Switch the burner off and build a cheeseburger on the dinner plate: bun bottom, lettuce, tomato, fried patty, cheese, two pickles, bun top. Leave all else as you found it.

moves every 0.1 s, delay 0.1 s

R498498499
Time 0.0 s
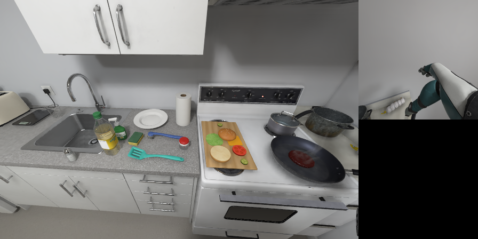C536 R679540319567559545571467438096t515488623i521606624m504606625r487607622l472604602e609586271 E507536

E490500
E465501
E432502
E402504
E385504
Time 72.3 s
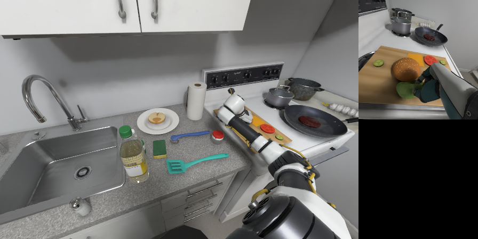C538 R588621402499593537600500505000t515536624i516557625m507544573r490540565l478539559e589593307 E467537

Rt501506499i501494499m500500497r500500497l501500497
R500495499
R500491499m500500497r500500497
R501486501t500504499i500495499m500500497r500500497l500501498
R503483502t500505499m500500497l500501498
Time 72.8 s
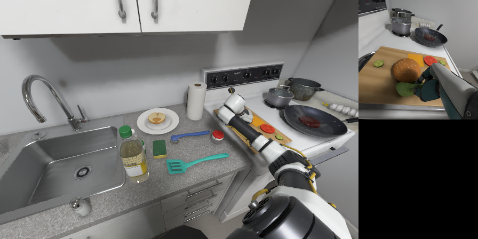C538 R588620402499593537600500505000t516538624i517554625m507544570r490540562l479539556e589592307 E467537

R505481504m500500497r500501498l500501498
R506480505t500506498i501495498r500501498l500501498
R505483505i501494498
R505485504r500501499
R503491502
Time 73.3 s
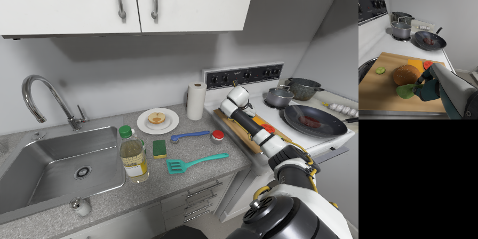C538 R591612404498593537600500505000t515538624i516554625m507544566r490541559l478541553e589589310 E467537

hold
hold
hold
R498502497
R496507496
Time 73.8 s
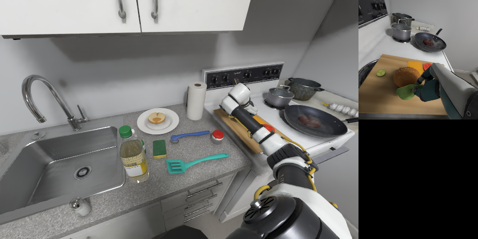C538 R592610405499593537600500505000t515538624i516553625m507544566r490542558l478541553e588589311 E467537

R495513496
R495516496
R495519496
R495520496
R496519497
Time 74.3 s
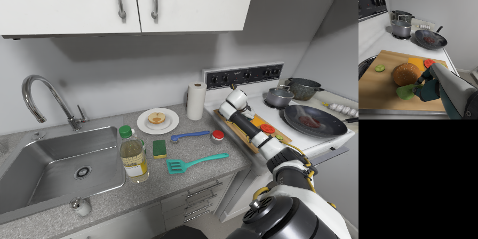C538 R590617404499593537600500505000t515538624i516553625m507544566r490542558l478541553e588592309 E467537

R498517499
R499514499
R499512499
R500509500
R500507500i501495498
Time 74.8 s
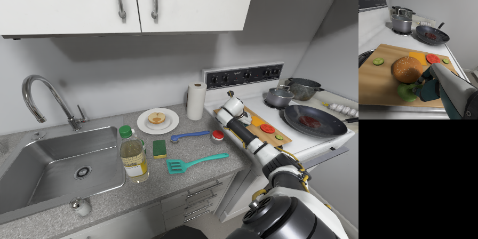C538 R589626404499593537600500505000t515538624i516553625m507544566r490542558l478541553e586597307 E467537

R500504500t500500499i500501500m500500501r500500501l501500501
R500502499t500490501i499512501m500501504r500500502l501498503
Rt500482501i499519500m500500504r500498506l501497504
Rt499482501i498520500l500499505
Rt499484500i499517499m500500502r500499505l500500504
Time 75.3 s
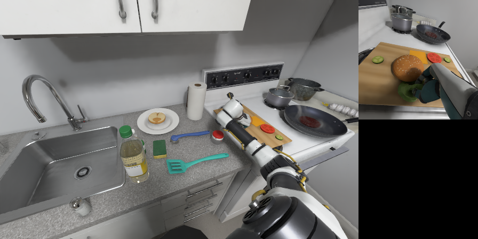C538 R590628404499593538600500505007t516531624i516562625m507544569r490541561l479539555e585599307 E467537

Rt498488499i499511499m500500502r500500502
Rt499490499m500500504r500500502
R499498499t499493500i500499501r500500501
R499494499t500506501i501496501
R499488499t500515500i501490500m500500498r500500497l500500498
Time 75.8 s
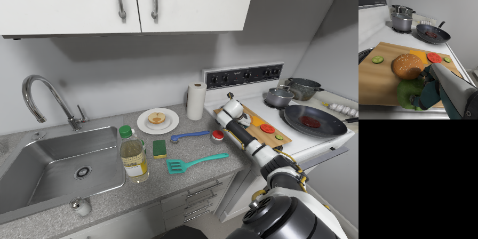C538 R590628404498593537600500505032t515514623i515579625m507544574r490540566l479539559e585599307 E467537

R500481500t501521498i501486498m500500497
R501478500t501516497i501488498m500500497r500500497l501500497
R501479500t499492501i499504501m500500502r500500502l500500502
R502482501t499486502m499500502r500500502l500500502
R501489501i499508501
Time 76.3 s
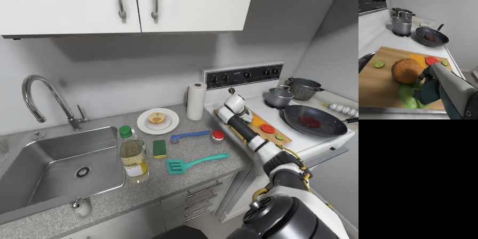C538 R590621404499593537600500505007t516532622i516566624m507544572r490540564l479539557e586595308 E467537

Rm500500501r500500501
hold
hold
hold
R499498499499497498500t500504500i500498500
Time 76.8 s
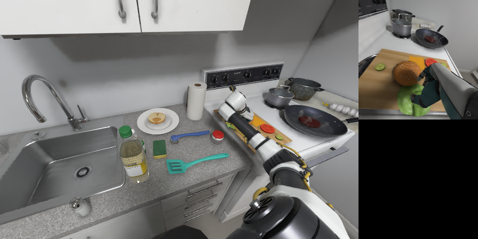C538 R590618405499593537600500505025t515519624i515574625m506544574r490540566l479539559e586594309 E467537

R499499500498494496500t500506500i500496500
R500500501497491495500t500506500i500496500
R500500501497489494500t500505500i500496500
R500500502497487493500t500504500i500496500
R499500502496485492500t500504500i500496500
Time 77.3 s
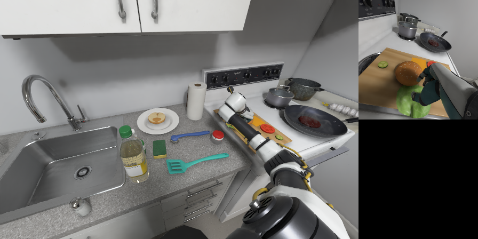C538 R591619405501594534598494516016t515525624i515570625m507544574r490540566l479539559e587594308 E467537

R499500502496484491500t500504500i500496500
R499501502496484491500t500504500i500496500
R499501502496486492500t500504500i500496500
R499500502497487493500t500504500i500496500
R499500501497489494500t500504500i500495500
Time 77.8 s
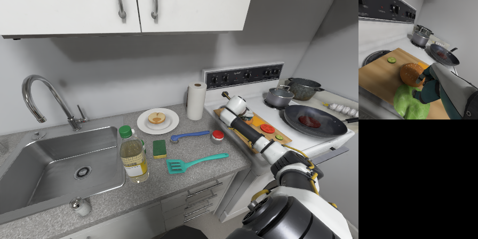C538 R591620407506596528589482542007t515531624i515564625m507544574r490540566l479539559e590592306 E467537

R499499501498490495500t500504500i500495500
R499499501498492496500t500504500i501495500
R500499500498494497500t500505500i501495500
R499499499499497498500t500505500i501495500
R499499499t500505500i501495500
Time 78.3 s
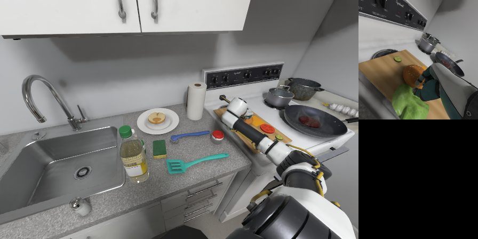C538 R591621408510596525579477557000t515537625i516557626m507544574r490540566l479539559e593590305 E467537

R499504499t499504500i500495500
R499510499t500508497i501492497m500500499r500500499
R499513499t502519492i503481492m500500497r500500497l500501498
R499511499t503522491i504479491l501500497
R500510499t502512496i502488496m500500497r500500497l501501497
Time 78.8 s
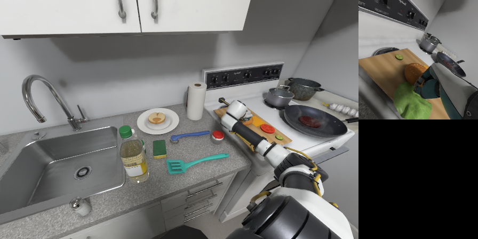C538 R591625408511596525578476558000t515542624i517552625m507544573r490540565l479539559e592593304 E467537

R500508499t501503499i501497499m500500497r500500497l501501498
R499506499t501508497i501492497m500500497r500500497l500500498
R500506498t503520492i503480491m500500497l500500498
Rt505529485i506469483m500500497r499501498l500500498
R501505499m500500497r499501498l500501498
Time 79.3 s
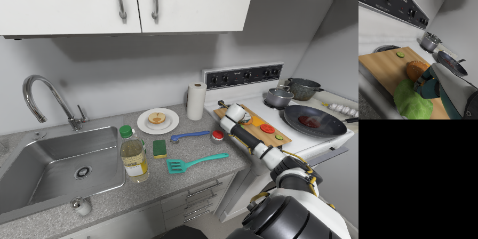C538 R591628408511596526578476558000t514544624i517553626m507544568r491540560l479540555e590596304 E467537

Rm500500497r500501498l500501498
Ri506469483r500501498l500501498
Rt505527486m500501498r500501498
hold
R502505500499500501500t504520490i504475487m500500501r500500501l500500501
R503505501498500502500t503503497i501493496m500499505r500498503l501499504
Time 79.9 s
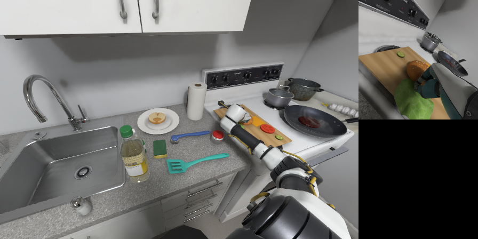C538 R591628408511596526578476558000t513546623i517553626m507545563r490541557l478541552e591596304 E467537

R504504501498500502500t502488501i498507499m500498508r500499506l501497505
R505504501498500502500t502485502i498511500m500500506l501498506
R504504502498500502500t501484502m500500506r500500503l500499504
R503504501498500502500t501485502i499508501m500500502r500500502
R502505501498500502500t501485502i499506501m500500502r500500502l500500501
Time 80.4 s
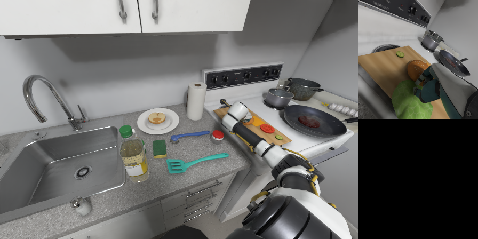C538 R592628409507597523578480559000t515537622i516561625m507544573r490540563l479539559e591594305 E467537

R502504501498501502500t501485503r500500502l500500501
R502504501497501503500t501486503i499505501r500500502
R501505501t501486503
hold
R500505500499500501500t501487503
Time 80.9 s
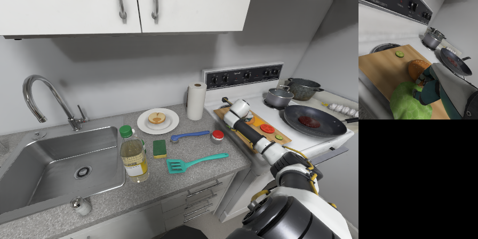C538 R593628410504598520579485559007t515531623i515563625m507544574r490540566l479539560e590593306 E467537

hold
R499506499
Rt501488503
R498505498i499503500
R498503499
R498499499
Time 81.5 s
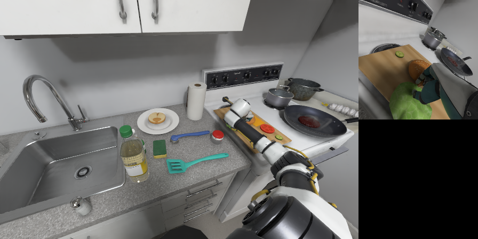C538 R594628410503598520579485559008t515531624i515564625m507544574r490540566l479539560e591593307 E467537

R498494499
R498490498500502500500t502478500i499513500
R498490498501506502500t501477499i499518500
R499491498501510503500t500494498
R499493497501513505500t499506499i501505500
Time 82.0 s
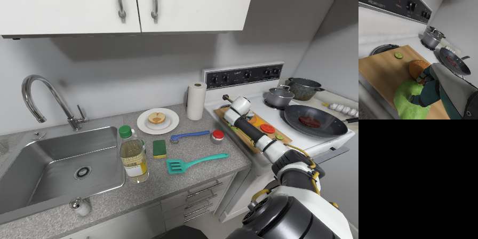C538 R593625410503598520582487556034t517510626i514575625m507544574r490540566l479539560e590591306 E467537

R498494497501514505500t499510499i501498500
R498494496502515505500i501496500
R498494495502515505500t499503500i500496500
R498494495501515505500i500498500
R497495494501514505500
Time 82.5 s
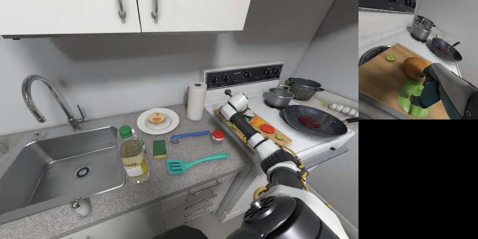C538 R592623409499598522594493534029t515516624i515577625m507544574r490540566l479539560e584595310 E467537

R494495491501511504500
R492494488501507502500
R490494485
R490496486500501501500
R494498491
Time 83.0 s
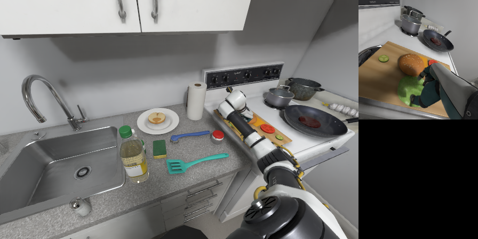C538 R590621405497597524598498518028t515517625i515576625m507544574r490540566l479539560e583595311 E467537

hold
hold
R501499500499497499500t500503500i500497500
R503499501498493498500t500512500i500488500
R506500502497490497500t500512500
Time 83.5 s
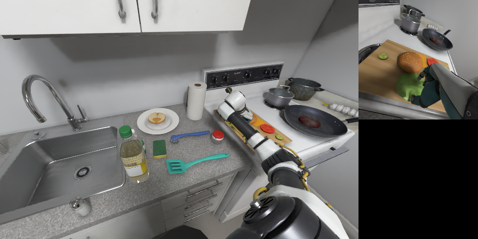C538 R588621402497597523598499519027t515518625i515576625m507544574r490540566l479539560e585594309 E467537

R507500503497488497500t500512500i500488500
R508500504497485497500t500504499i500495499
R508500504496484496500t501513496i502487496m500500498r500501498l500500498
R508500504496484496500t500504499i500496499m499500500r499500500l501500500
R507500504497486497500t501512496i502488496m500500498r500500498l500500498
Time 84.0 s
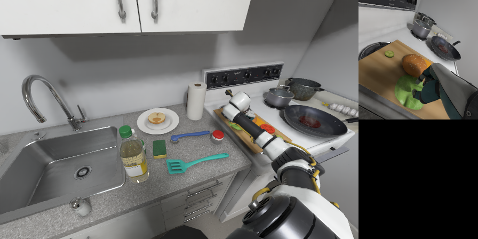C538 R592622405498599517591495541003t515533624i516560624m507544573r490540566l479539559e591589308 E467537

R507500504498488497500t502518493i503483493m500500497r500500497l501500497
R506500503498490497500t500499501i500502501m500500501r500500501l500500501
R504500501498491498500t500498501i499503501m500500498r500501498l500501498
R503500501499493498500t500494502i499507502m500500503r500500502l500500502
R501504500499496499500t500494502i499506502r500500502l500500502
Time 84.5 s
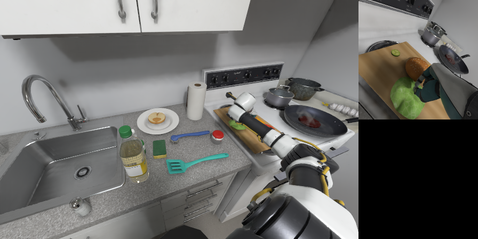C538 R596623407500599511580493559000t515539622i517554623m506544572r490540564l479539558e595583306 E467537

R500509499m500500502r500500502l500500502
R499512499m500500501r500500501l500500501
R499512498
R499510498
R500509498
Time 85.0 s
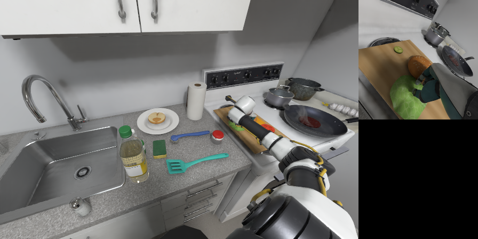C538 R596628407500599511578493562003t515534624i516560625m506544574r490540566l478539559e594587306 E467537

R500511499t500499500
R501513499
Rt499498501
hold
Rt500503500i501496499m500500499r500500499l501500499
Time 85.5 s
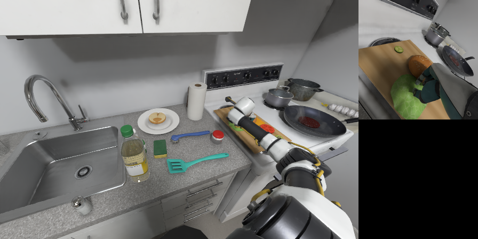C538 R596628408500599511578493562002t515535623i516560625m507544574r490540566l478539560e594588307 E467537

Rt500508498i501491497m500500497r500500497l501500497
Rt501510497i502490497
Rt501508498i501494498m500500497r500500497l501500497
Ri500499500m500500497r500500497l501500497
Rt500505499l500500498
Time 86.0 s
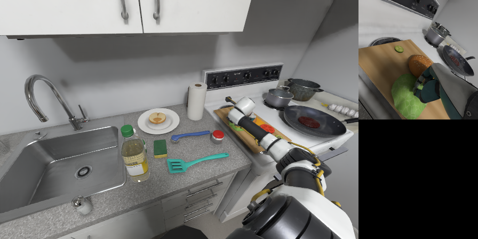C538 R597628408499599511578493562000t515537623i517551622m507544571r490540562l479539556e594588308 E467537

R503512501499501501500t500499500i499506501m500500499r499500500l500501500
R504512502497501502500t500490501i499515502m500500502r500500502l500500502
R504512502496501503500t500484502i498520503m500499504
R503512502496500503500t499485502i498516502r500500502l500500502
R502512500498500502500t499485502i499512501m500500502r500500502l500500502
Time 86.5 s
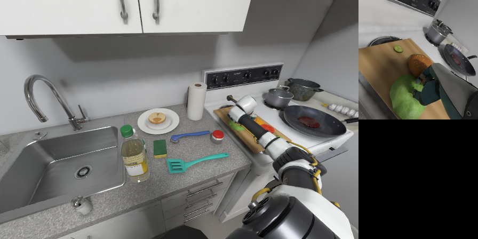C538 R597629409497600509578497562006t516531623i516563624m507544571r490540562l479539556e592589309 E467537

R501512500t499485502i499514502m500501502r500500502
R501512500499501500500t499484502i499516502r500500502l500500502
R501512500t498484502i498515502r500500502
R501512500t498484501i498517501
R501512500t499484501i498518501
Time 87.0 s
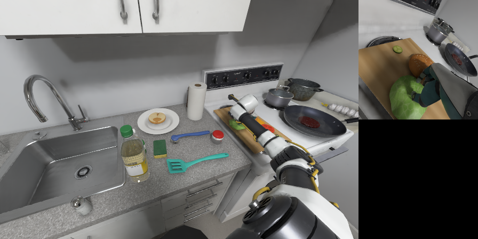C538 R599628410495600507578500562016t516525623i516567624m507544575r490540566l479539559e591589310 E467537

Rt498484501i498516501
R501512499i498517501
Rt498484502
R500512499i498518501
Ri498518501
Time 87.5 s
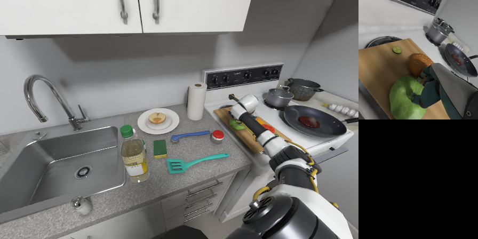C538 R600628410495600507578500562022t515521624i515571624m507544575r490540566l479539559e590590310 E467537

Rt500498501i500504501m500500499
Rt500506500i501495500m500500497r500501498l500500498
Rt500510499i501492499r500500498l501500498
R500513499t500507499i500495499r500500498
R501513500t500499500i500505501m500499501r500499500l501500500
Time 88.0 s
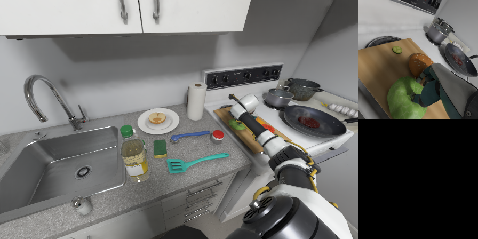C538 R599628410494600507578500562017t516522624i516566624m507544572r490540564l479539558e590590311 E467537

R502512501t499493500i499513501m499500502r500500502l500500502
R502512501t499492501i499515502
R502512501t499491501i499518502
R502512501t499492501i499519501m500500501
Rt499492501i498521501
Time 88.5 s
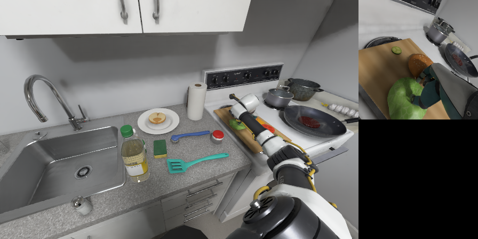C538 R600628411494600507578500562023t516517624i516568624m506544574r490540566l479539559e589590311 E467537

Rt499492501i498523501
Rt499492501i498524501
Rt499491501i498526500
Ri498527499
Rt499490500i498528498
Rt499489500i498528498
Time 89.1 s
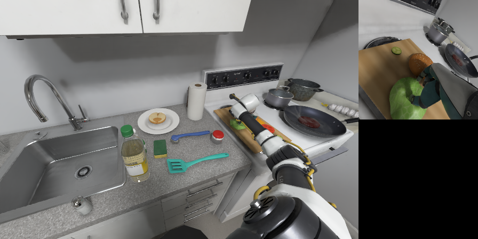C538 R601628412494600507578500562027t515516624i516573625m506544574r490540566l479539559e589590312 E467537

Rt499494500i498520499
R500510499t500503500i500501501
R499507499t501515498i501488499m500500497r500500497l500500498
R498504499t501523495i502478495
R497502498t501517497i502482496m500500497r500500497l501500497
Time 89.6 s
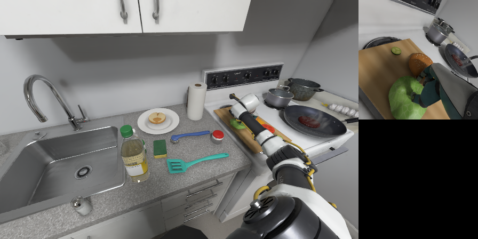C538 R601628411495600507578500562016t516526623i516571625m506544573r490540565l479539558e588590311 E467537

R495497496t500503500i501492499m500500497r500500497
R494490495t499491503i499505502m500500497l501501498
R492484493i498507503m500500497r500500497l500500498
R491481491t499485502i498513502m500499504r499501504l500500504
R490484490i499511501m500498504r499501504
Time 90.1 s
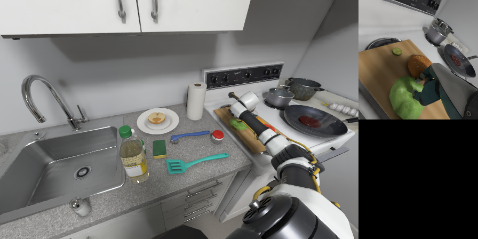C538 R598625409495600507579500562011t515529623i516566625m506544568r491540561l479540555e590588309 E467537

R492490492t500491501m500499504
Rm500501502r500500502l500500501
hold
hold
hold
R503498501503501497500t500505500i500497500m500500501
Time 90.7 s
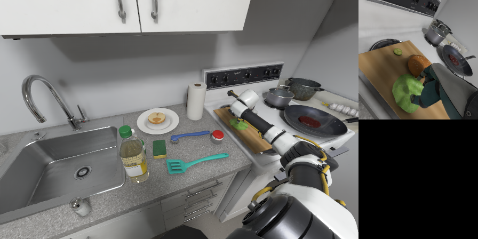C538 R595622407495600506579500562026t515518624i515576625m506543574r490541566l479539560e594583307 E467537

R507498504506501494500t500506500i500495500
R510498506507501492500t500506500
R512497507508501492500t500505500i500495500
R510498507507501493500t500504500i500495500
R508498505506501494500t500504500
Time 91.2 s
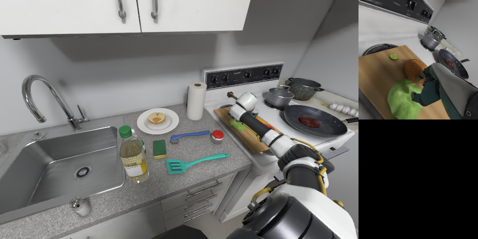C538 R600622410504599515579487560017t515524624i515571625m506543574r490541566l479539560e593586307 E467537

R504498502504501496500t500504500i500495500
R501499500t500504500i500495500
R499503499t500504500i500495500
R499507499t499504500i500495500
R499510498t499505500i500495500
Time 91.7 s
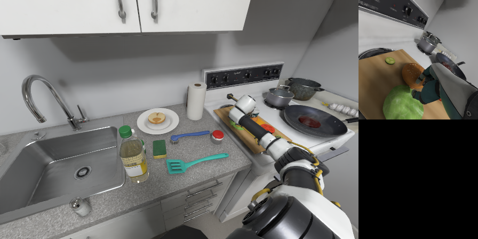C538 R602622412510597521579479558008t515530625i515563625m506543574r490541566l479539560e592589307 E467537

R500509498t500505500i501495500
R500508498t501505500i501494500
R499507499t500505500i500494500
R499506499t500505500i500494500
R499505498t500505500i501493499
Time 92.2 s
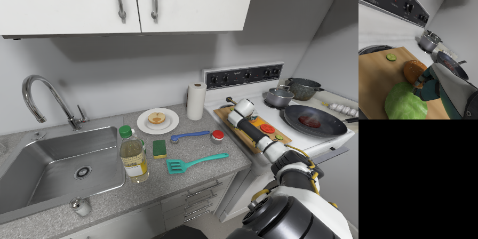C538 R602627412510597521578479558000t515537625i516556626m506543574r490541566l479539560e590592306 E467537

R497503496t500506500i501493498
R494503494t500506500i501493498
R492502493t500505500
R490502492t500502499
R488502491t501513495i504480493m500500498r500500498l500500498
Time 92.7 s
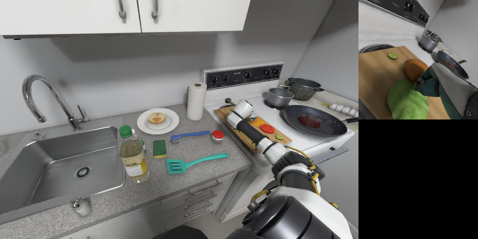C538 R600628411511597522578479558000t515546625i516556627m506543575r490541566l479539560e591592305 E467537

R488502490t503523489i506470486m500500497r500500497
R489501491t503530485i504463480m500500497r500500497l501500497
R492500493i500469482m500500497r500500497
R495500495m500500497r500500497l501501498
R497501497m500500497r500500497l501500498
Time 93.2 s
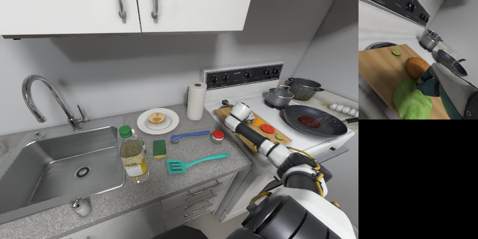C538 R596629407511597521579479558000t509553621i519541622m506545571r490540563l479539557e594591303 E467537

Ri504479487r500500497l500500498
Rm500500497l500500498
Rr500501497l500500498
Rl500501498
Rm500500497r500501498l500501498
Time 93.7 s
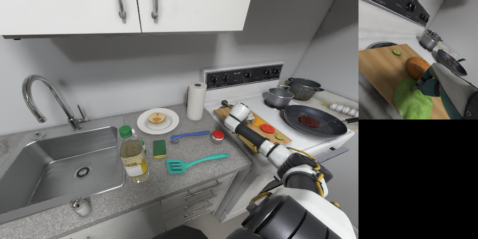C538 R595629407510597521578479558000t508553621i519541622m506546570r490541558l479540553e594591303 E467537

R500499499r500501498
R499495499l500501499
R499490499t509519491i503482489r500501500
R499485499t508502499i500498498m500498501r500499502l501499503
R500486499t506484502i497519504m500499502r500499505l500499503
Rt505478503i497521504m500497505r500499508l500498505
